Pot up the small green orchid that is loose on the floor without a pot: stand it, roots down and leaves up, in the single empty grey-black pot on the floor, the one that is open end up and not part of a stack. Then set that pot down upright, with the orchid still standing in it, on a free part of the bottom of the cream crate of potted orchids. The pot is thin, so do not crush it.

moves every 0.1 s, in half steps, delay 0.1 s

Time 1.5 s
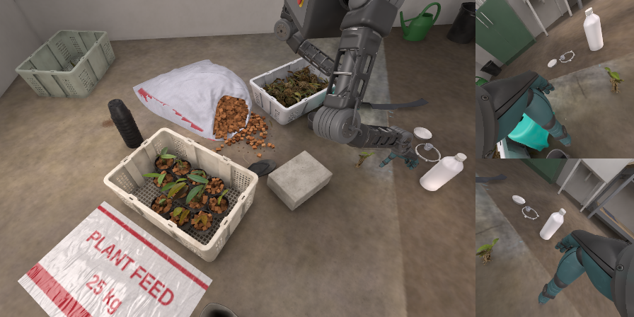C552 R671711407499600500599501510096t515488623i521606624m504606625r487607622e572622378 L649716504499600500400499490096t515512623i521394624m504394625r487393622e562637561

hold
B500500497
B501500490
B502500480
B504500470
B505500459
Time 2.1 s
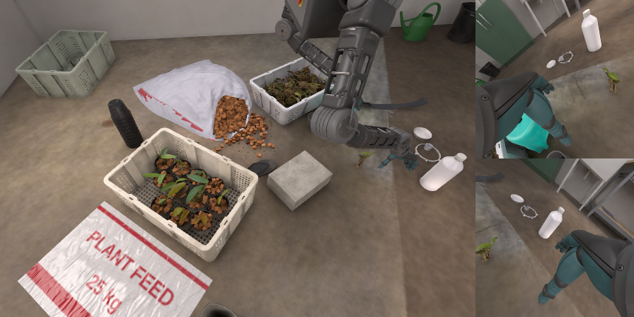C552 R669711405499600500600501508096t515488623i521606624m504606625r487607622e569622378 L649716503499600501400499493096t515512623i521394624m504394625r487393622e564637562

B507500450
B507501441
B508501434
B509501427
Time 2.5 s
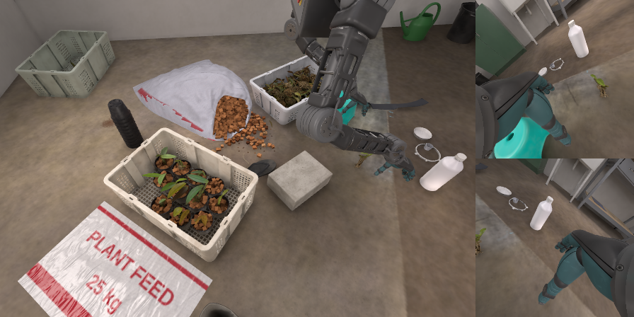C552 R660711393499600501600501494096t515488623i521606624m504606625r487607622e557621379 L653716492499600501400499506096t515512623i521394624m504394625r487393622e577637562

B510502422
B511503418
B511504415
B511504413
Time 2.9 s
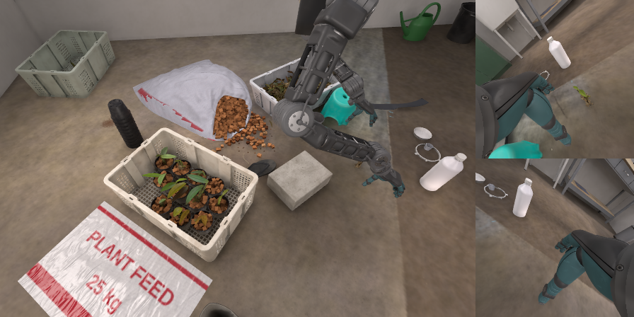C552 R642711377500600501596501473096t515488623i521606624m504606625r487607622e539621386 L657716476500600501404499527096t515512623i521394624m504394625r487393622e597637560

B510505413
B510505414
B509506417
B508506421
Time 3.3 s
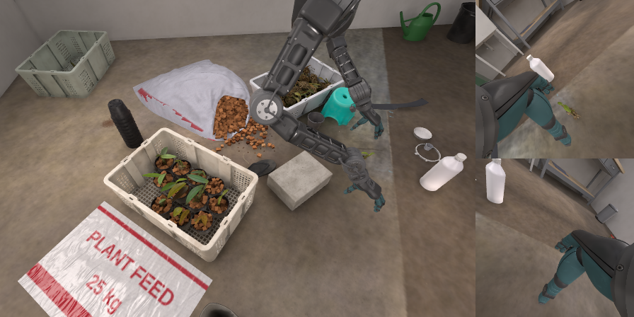C552 R619711366500600501587501451096t515488623i521606624m504606625r487607622e520621399 L656716458500600501413499550096t515512623i521394624m504394625r487393622e619637554

B507506426
B507506431
B506506438
B505505447
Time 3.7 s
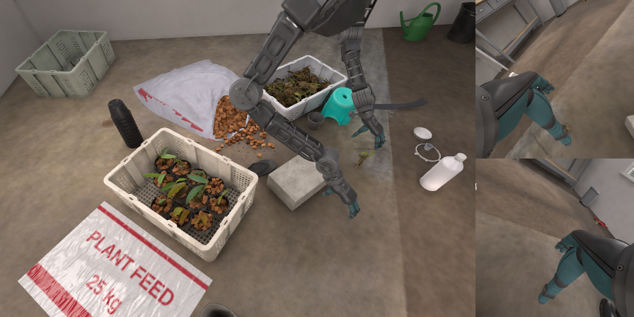C552 R596711362500600501574501433096t515488623i521606624m504606625r487607622e507621415 L652716444500600501426499567096t515512623i521394624m504394625r487393622e636637546

B503504456
B502503465
B502502475
B501501486
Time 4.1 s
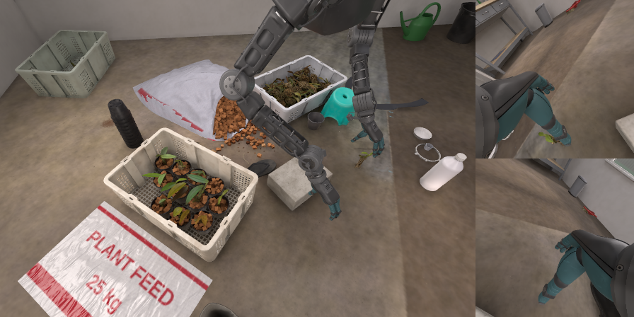C552 R582711362500600501565500424096t515488623i521606624m504606625r487607622e500621427 L648716435500600501435499576096t515512623i521394624m504394625r487393622e646637539

hold
hold
hold
hold
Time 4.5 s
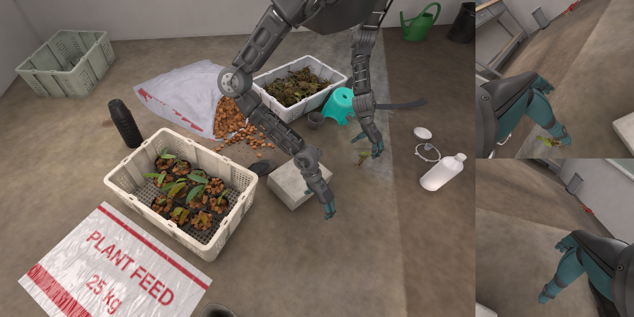C552 R579711362500600501563501422096t515488623i521606624m504606625r487607622e499621429 L647716434500600501437499578096t515512623i521394624m504394625r487393622e647637538

hold
L509506508500504500500r500502500
L521514519500510500500t500492502i500504501m500503500r500506500
L541524536500518500500t500496501m500505500r500505500
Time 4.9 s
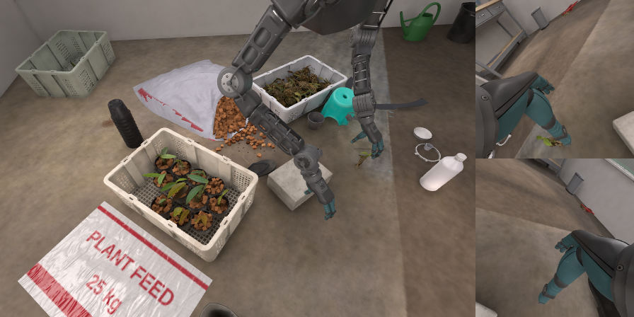C552 R579711362500600501563501422096t515488623i521606624m504606625r487607622e499622429 L648717435500600501438499579096t515512623i521394624m504394625r487394622e648637538

L554532548500524500500t500491501i500510501m500511500r500510500
L565540560500530500500t500495500i500506500m500512500r500505500
L568544562500534500500t500490500i500510500m500512500r500510500
L563546558499536502500t500489500i500511500m500512500r500512500e584468526
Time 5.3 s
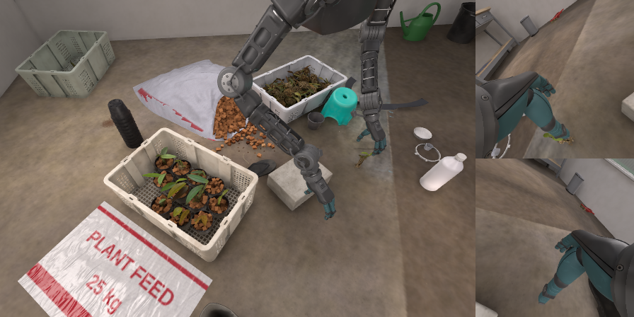C552 R579711362500600501563501422096t515488623i521606624m504606625r487607622e499622429 L659724445500600501454499589082t515502625i521404625m504406625r488404622e659634545

L557548550497534500500t500489500i500511500m500505500r500512500e576472511
L547554541500530500500t500496500i500504500m500505500r500505500e554482497
L535558530500524500500t500496500i500503500m500503500r500503500e532494485
L515550516500518500500t500493500i500504500r500501500
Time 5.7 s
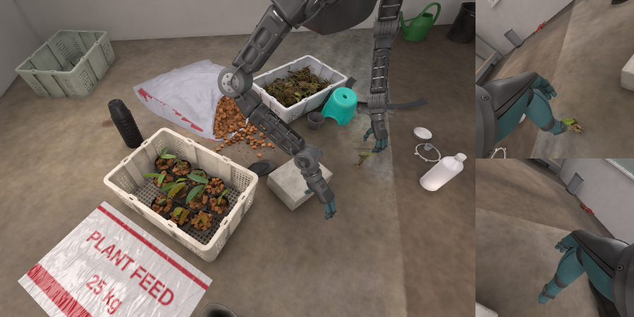C552 R579711362500600501563501422096t515488623i521606624m504606625r487607622e499622429 L670734455500600501475500597063t515492625i521415626m504414625r488415622e673628548

L503538505500512500500t501478497i500513499m500506499
L497520500t500495500i500503500m500502500
Lt500505500i500497500m500499500
Lt499512501
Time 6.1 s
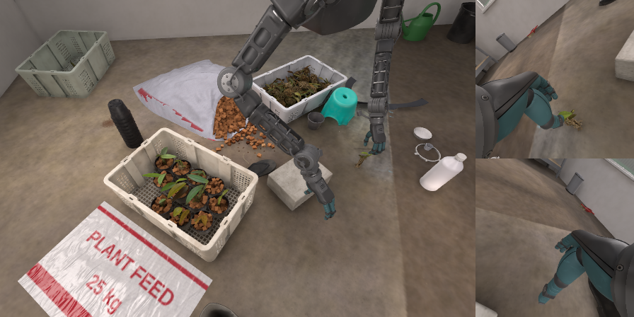C552 R579711362500600501563501422096t515488623i521606624m504606625r487607622e499622429 L671741456500600500482500598044t516479624i521422625m504419625r488416622e675629544

Lm500498500
L500500500
L501508498m500501500
L504520501
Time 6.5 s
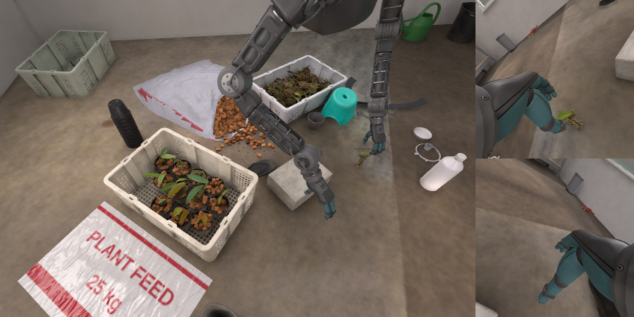C552 R579711362500600501563501422096t515488623i521606624m504606625r487607622e499622429 L671741456500600500482500598058t515489624i521417625m504416625r488416622e675629544

L509534502499500502500t500496500i500502500r500502500
L511548502t500493500i500503500m500501500
L511558502t500498500i500501500r500504500
L504560501t500495500i500503500m500503500
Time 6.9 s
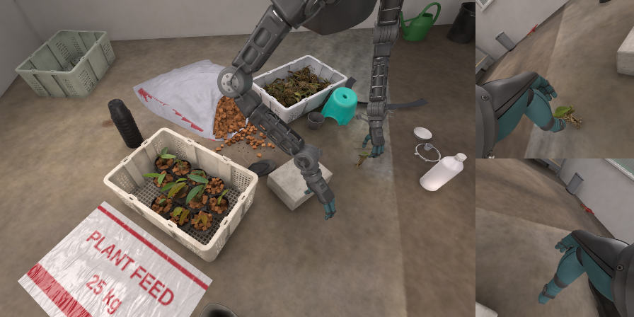C552 R579711362500600501563501422096t515488623i521606624m504606625r487607622e499622429 L673749457500600500482500598052t515485625i521419625m504418625r488418622e672631540

L501558498t500499500i500501500m500501500r500504500
L501558498t500495500i500503500m500501500
L503552500t500499500i500501500r500502500
L502542501t500495500i500504500m500502500
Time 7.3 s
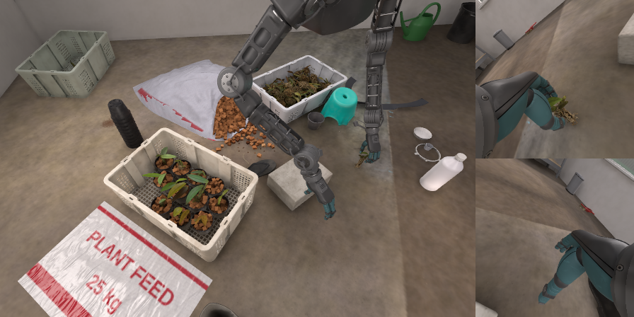C552 R579711362500600501563501422096t515488623i521606624m504606625r487607622e499622429 L674761457499600500482500598048t515482625i521421625m504419625r488422622e663636530

L499526502t500499500i500501500m500501500r500501500
L499512502t500495499i500503500m500502500
Lt500503500i500501500m500503500
hold
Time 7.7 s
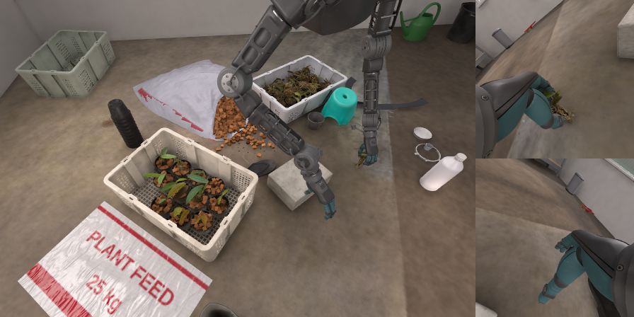C552 R579711362500600501563501422096t515488623i521606624m504606625r487607622e499622429 L673765457499600500482500598042t515479624i521423625m504421625r488422622e658638520

Lt500497500i500505500m500505500r500505500
Lt500496500m500505500
L498500499i500505500m500505500r500505500
Lt500496500i500505500m500505500r500505500
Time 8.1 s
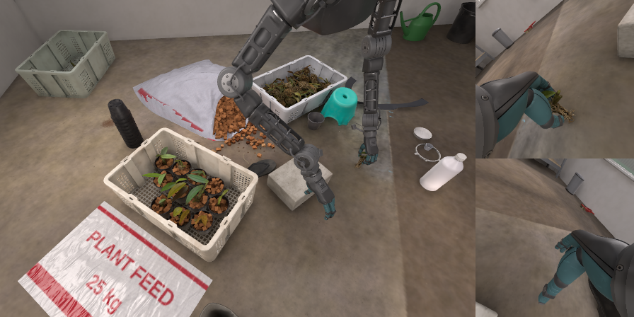C552 R579711362500600501563501422096t515488623i521606624m504606625r487607622e499622429 L674765457500600500482500598036t515478624i521428625m504426625r488427622e658638520

Li500505500m500505500r500505500
Lt500496500i500505500m500505500r500505500
Lt500496500i500506500m500505500r500505500
Lt500496500i500505500m500505500r500505500
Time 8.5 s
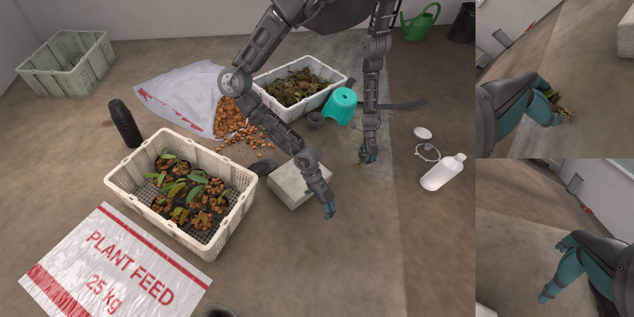C552 R579711362500600501563501422096t515488623i521606624m504606625r487607622e499622429 L673765457500600500482500598027t515474624i521433626m504432625r488432622e658638520

Lt500496500i500506500m500505500r500505500
Lt500496500i500506500m500505500r500505500
Lt500501500i500501500m500505500r500505500
Lm500505500r500505500
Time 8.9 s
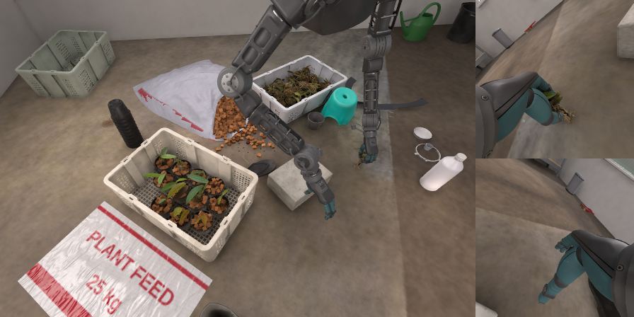C552 R579711362500600501563501422096t515488623i521606624m504606625r487607622e499622429 L673765457500600500482500598019t515472625i521438626m504438625r488438622e658638520

Lt500498499i500502499m499500500r500506500
Lt500492499i500506499
Lm500499500
Lm501501499
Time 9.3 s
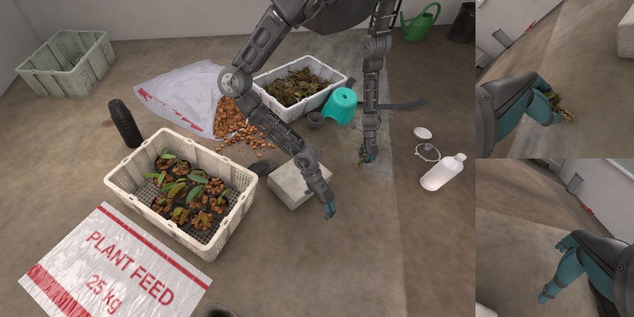C552 R579711362500600501563501422096t515488623i521606624m504606625r487607622e499622429 L673765457500600500482500598018t515472625i521439626m503439626r488445622e658638520

hold
hold
L501484498t501494498
L501466498
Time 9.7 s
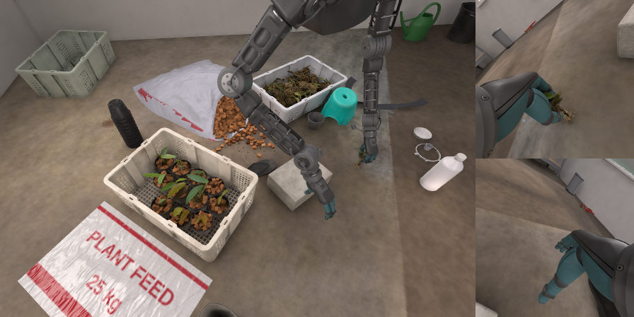C552 R579711362500600501563501422096t515488623i521606624m504606625r487607622e499622429 L673765457500600500482500598018t515471625i521439626m504439625r488445622e658638521

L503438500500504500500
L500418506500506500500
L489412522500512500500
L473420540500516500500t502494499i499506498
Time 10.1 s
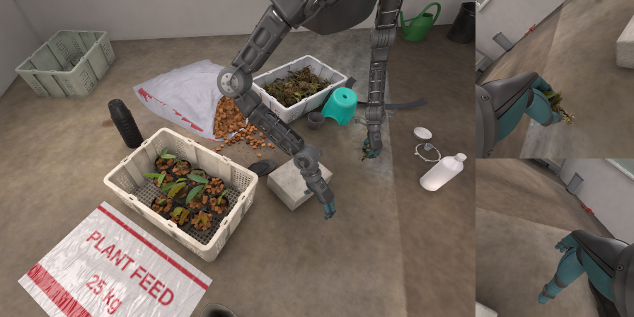C552 R579711362500600501563501422096t515488623i521606624m504606625r487607622e499622429 L674752457500600500484500599018t515471624i521439626m504439625r488445622e668634535

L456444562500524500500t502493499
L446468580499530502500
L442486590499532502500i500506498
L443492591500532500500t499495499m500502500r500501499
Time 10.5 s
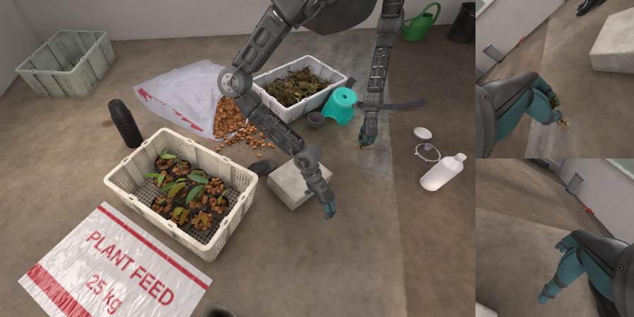C552 R579711362500600501563501422096t515488623i521606624m504606625r487607622e499622429 L665742471500600500502500600010t517467624i520444625m504439625r488445622e678625550

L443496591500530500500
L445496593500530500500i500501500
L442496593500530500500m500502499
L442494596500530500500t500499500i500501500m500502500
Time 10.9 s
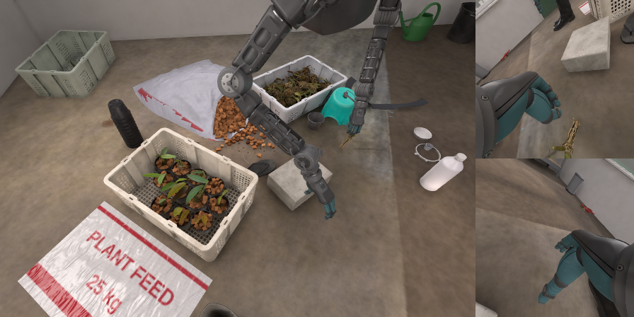C552 R579711362500600501563501422096t515488623i521606624m504606625r487607622e499622429 L654740489500600500523500597006t515464623i521445624m504441625r488446621e676620561

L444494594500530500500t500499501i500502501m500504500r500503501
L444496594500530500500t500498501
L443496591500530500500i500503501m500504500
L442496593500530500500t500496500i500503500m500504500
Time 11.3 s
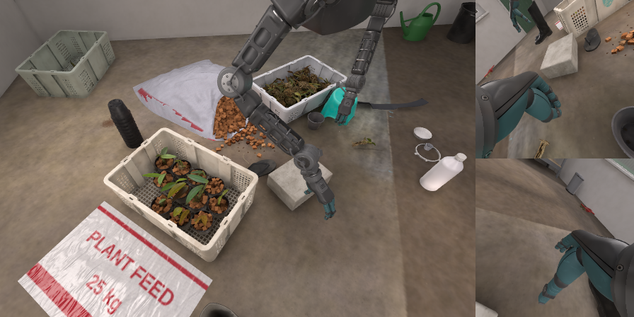C552 R579711362500600501563501422096t515488623i521606624m504606625r487607622e499622429 L642739509500600500543500590002t515463624i521447625m504445625r488448622e673615570

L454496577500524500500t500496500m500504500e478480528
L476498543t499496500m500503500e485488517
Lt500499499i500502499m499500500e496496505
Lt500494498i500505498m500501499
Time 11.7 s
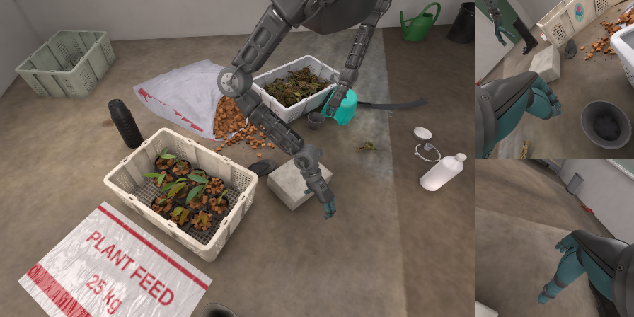C552 R579711362500600501563501422096t515488623i521606624m504606625r487607622e499621429 L634738521500600500555500584000t515460625i521448626m504449625r488449622e669611576

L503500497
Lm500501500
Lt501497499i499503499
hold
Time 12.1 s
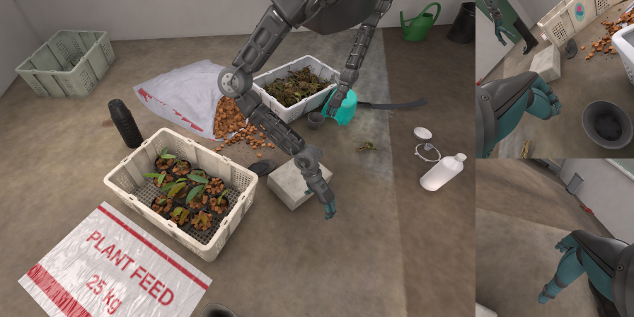C552 R579711362500600501563501422096t515488623i521606624m504606625r487607622e499622429 L634738521500600500554500584000t515459624i521449625m504449625r488449622e669611576

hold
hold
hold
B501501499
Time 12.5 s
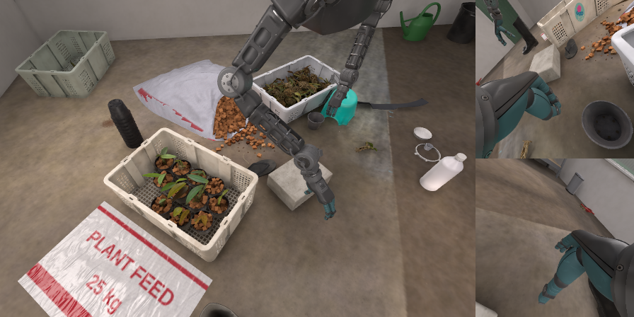C552 R579711362500600501563501422096t515488623i521606624m504606625r487607622e499622429 L634739521500600500554500584000t515459624i521449625m504449625r488449622e669611576

B504507495
B512518486
B520531476
B527543468
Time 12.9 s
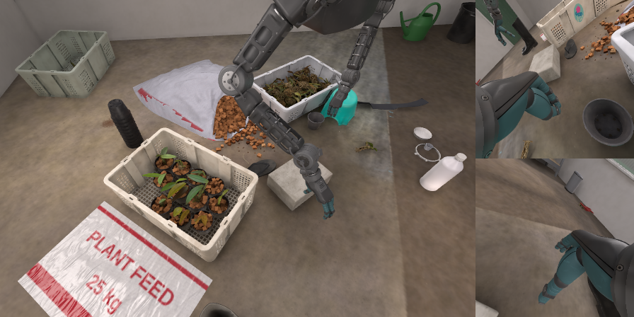C552 R578711363500600501561501421096t515488623i521606624m504606625r487607622e502621430 L637739520500600500556500583000t515459624i521449625m504449625r488449622e673611575

B531551463
B532554461
B529553462
B524548466
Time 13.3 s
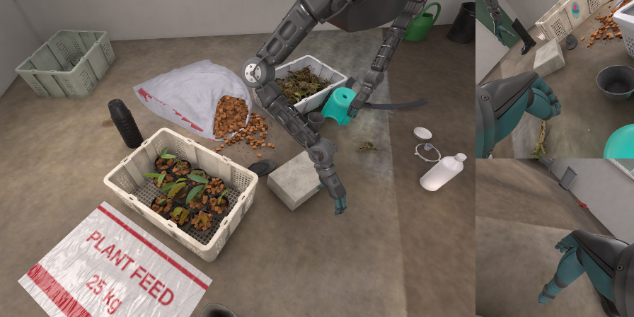C552 R593711367500600501553500415096t515488623i521606624m504606625r487607622e519621442 L668738518500600500565500576000t515459624i521449625m504449625r488449622e704611569

B518538473
B511524482
B504510492
hold
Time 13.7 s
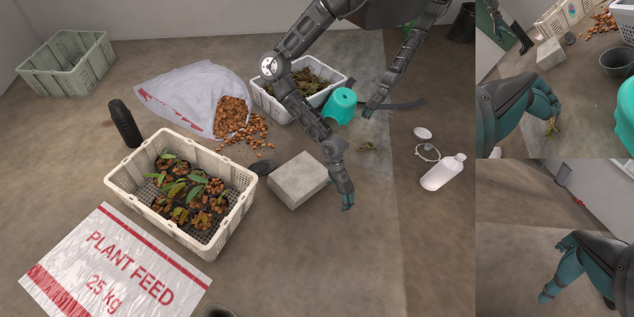C552 R601712371501600501547500412096t515488623i521606624m504606625r487607622e533621452 L686738516500600500570500572000t515459624i521449625m504449625r488449622e728611563

hold
hold
hold
hold
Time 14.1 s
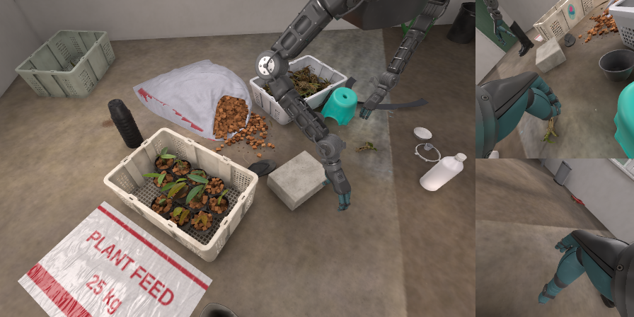C552 R597711371500600501547501412096t515488623i521606624m504606625r487607622e533621452 L682739516500600500570500572000t515459624i521449625m504449625r488449622e728611563

hold
hold
hold
hold
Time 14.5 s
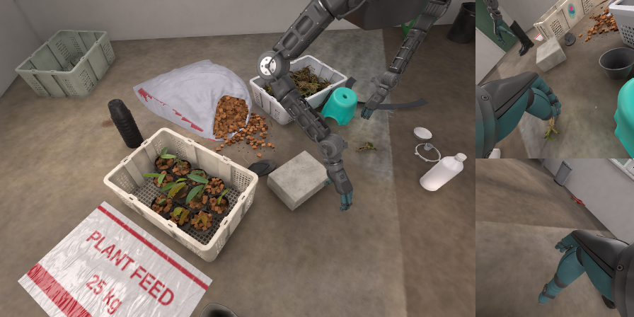C552 R598711371500600501547501412096t515488623i521606624m504606625r487607622e533622452 L684738516500600500570500572000t515459624i521449625m504449625r488449622e728611563

Lt500497499i500503499
Lt500499500i500499501m500501499
Lt499512503i500484504m501507491r501505496
Lt499531503i499468503m502513473r503515480
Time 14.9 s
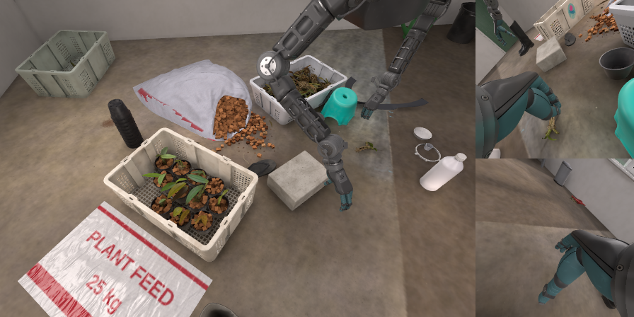C552 R599711371500600501547501412096t515488623i521606624m504606625r487607622e533621452 L684738516500600500570500572000t515459624i521447626m504450624r488449622e728611563

Lt501539502i496458500m502509458r503516459
Lt501540497i496461496m501500461r502506452
Lt501528496i495474495r500498467
Li497485496
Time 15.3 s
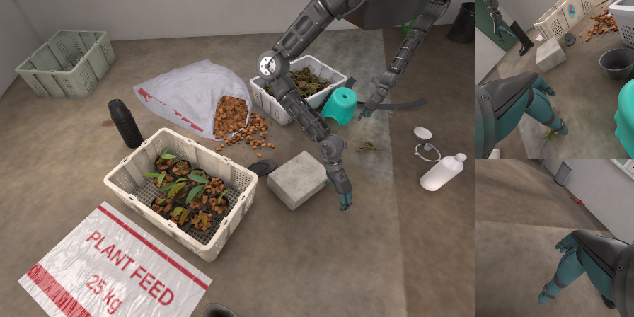C552 R598711371500600501547501412096t515488623i521606624m504606625r487607622e533621452 L684739516500600500570500572055t515502626i517404627m506459579r491464575e728611563

Lm500498497r499498496
Li500497499r499498497
hold
Li500499500r500499499
L503502497500494500500
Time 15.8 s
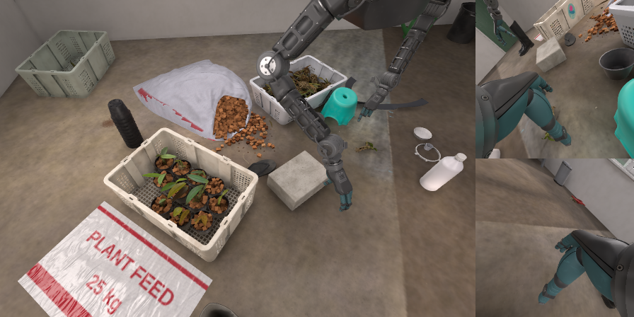C552 R598711371500600501547501412096t515488623i521606624m504606625r487607622e533621452 L684739516500600500570500572071t515512623i515395624m506456574r490460566e728611563

L505504491503488500500t500498501i500502501
L506508484504478501500
L507512477506470500500t500496501i500504501
L510514474506466500500i500503501
